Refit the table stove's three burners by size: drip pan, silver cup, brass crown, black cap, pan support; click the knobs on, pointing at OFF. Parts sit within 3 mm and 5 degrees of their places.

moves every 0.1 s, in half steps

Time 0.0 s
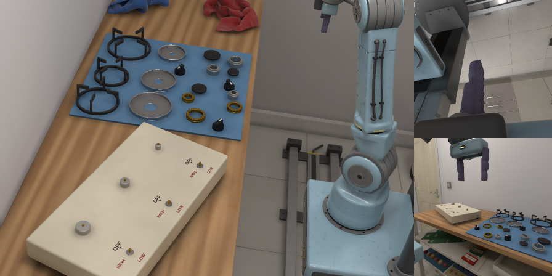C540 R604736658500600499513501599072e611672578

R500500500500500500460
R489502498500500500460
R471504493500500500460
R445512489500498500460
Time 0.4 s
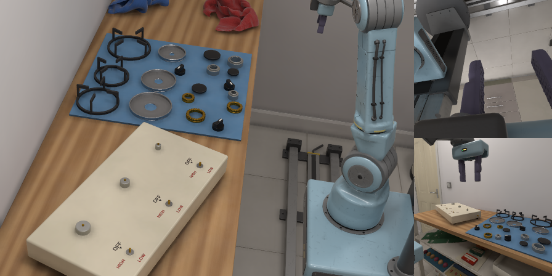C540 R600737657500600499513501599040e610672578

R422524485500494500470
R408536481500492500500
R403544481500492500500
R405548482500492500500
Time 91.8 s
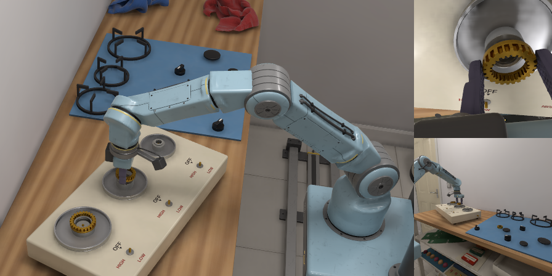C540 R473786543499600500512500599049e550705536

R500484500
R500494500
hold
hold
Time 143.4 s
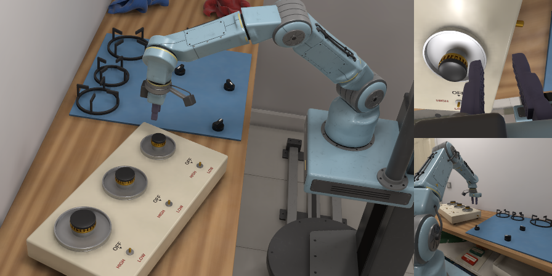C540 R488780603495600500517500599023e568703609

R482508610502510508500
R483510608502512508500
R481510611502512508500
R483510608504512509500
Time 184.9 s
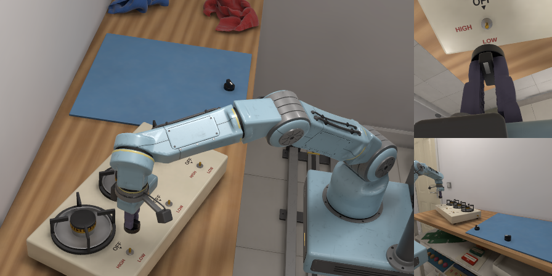C540 R481771493499600500545500590011e558712523

hold
hold
hold
hold
hold
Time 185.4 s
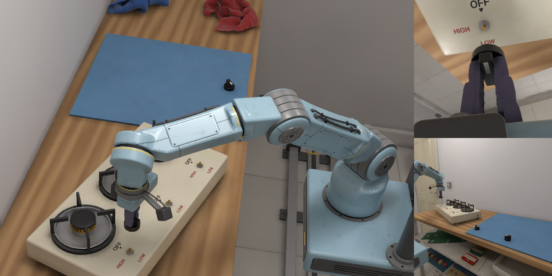C540 R481770495499600500545501589011e558712524

R500512500
R499526497
R498542496
R499550497
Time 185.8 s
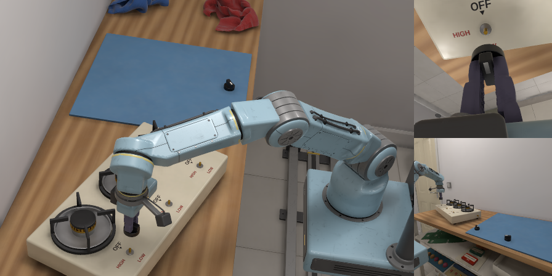C540 R481776494499600500545501590011e557713523

R500546500
R501534498
R498518499
R500506500
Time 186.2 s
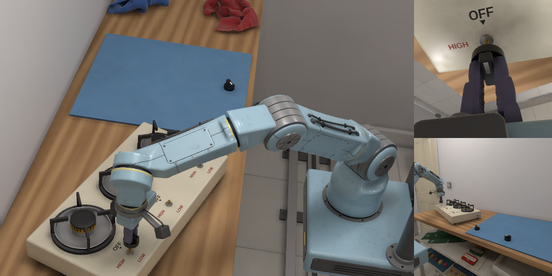C540 R481783494499600500545501590011e556715522

hold
hold
R498512499500502500500
R497522501
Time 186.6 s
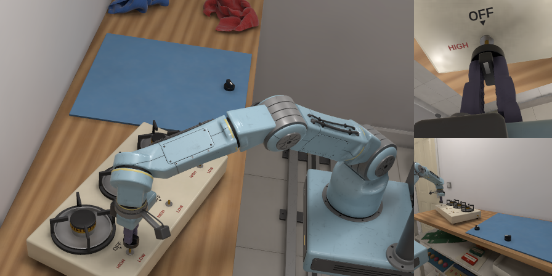C540 R481784494499600500545501589011e556715522

R497530501500502500500
R500528500
R500524500
R500518500
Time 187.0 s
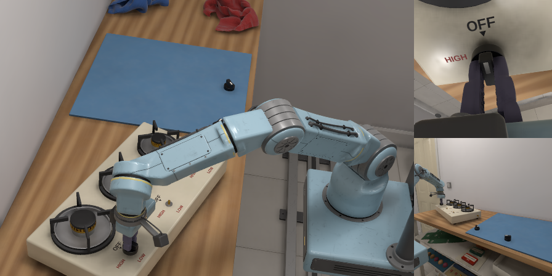C540 R481790494499600500546501589011e555717521

hold
hold
hold
R500510500
R500520500
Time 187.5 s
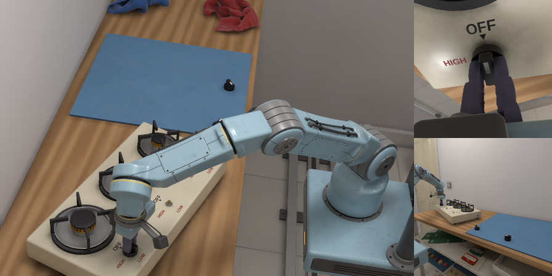C540 R481791494499600500546501589011e555718521

R500530500
R500538500
R500542500
R500546500
hold
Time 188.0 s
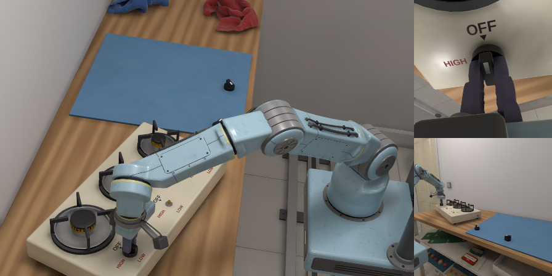C540 R480791494498600499546501589011e554718521

R500544500
R500532500
R502518501
R502506501
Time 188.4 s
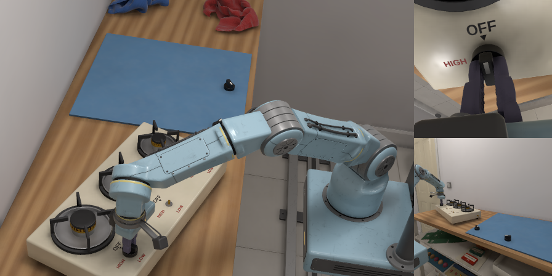C540 R480791494499600500546501589011e555718521

R502498501
R502494501
hold
hold
R502494501500500500510
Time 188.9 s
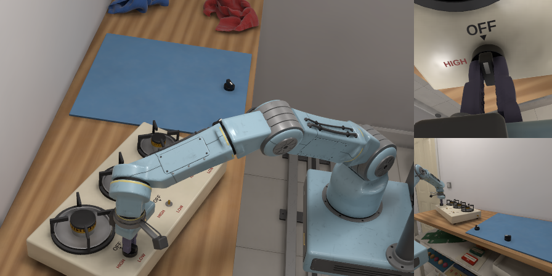C540 R480791494499600500546500589011e555718521

hold
R502496501
hold
R500496500
R499492497
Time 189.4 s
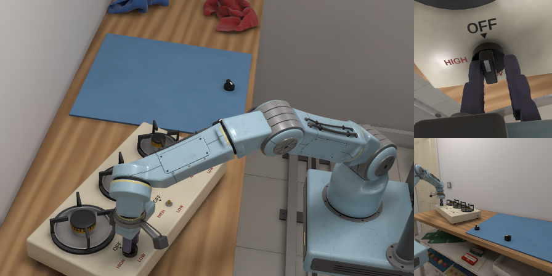C540 R481791493499600500546501589021e555718521

R498482496
R499470497
R505462518500504500500
R518464547500508500500
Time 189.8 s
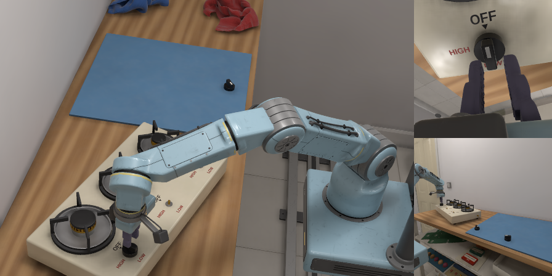C540 R481785494499600500547500588021e556715522

R526470574500514500503
R531478589498522499500
R534484595498528499500
R535486601500530500500
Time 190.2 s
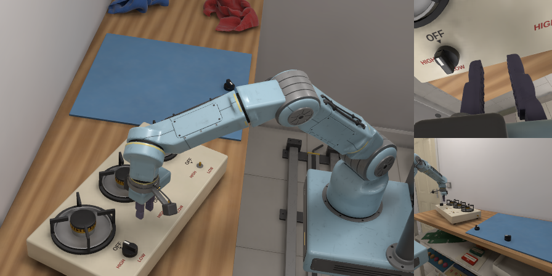C540 R487780512499600499560501580024e563702530

R535488601500532500500
R535492601501534498500
R536494596501534498500
R536496596500536500500
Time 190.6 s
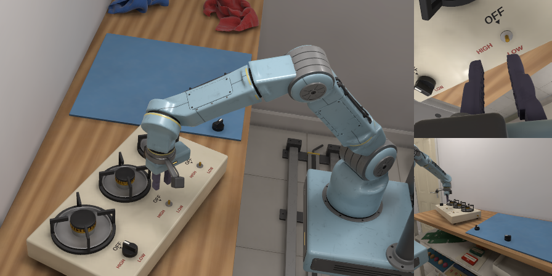C540 R495778534499600500578501563024e570692539

R532496594500536500500
R532496594501536498500e520478525
R532498592501534498500e517482522
R533500593500534500500
